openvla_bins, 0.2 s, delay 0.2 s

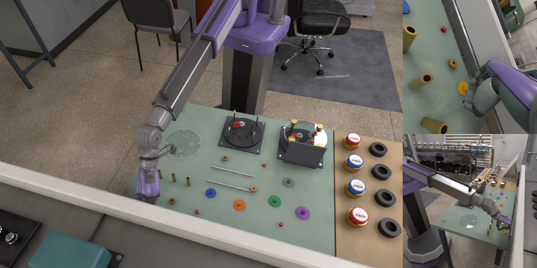R -175 225 906, -23 66 71, 23 75 -62, 0, tips 18 34 104, 18 62 104, 6 36 87, -9 32 78, -18 32 70. Base. Camera 852, -4 -63 -77

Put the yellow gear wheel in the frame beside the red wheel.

128 129 130 128 128 128 2 128 128 128 128 128 128 128 128 128 128 128 128 128 128 128 128 128 128
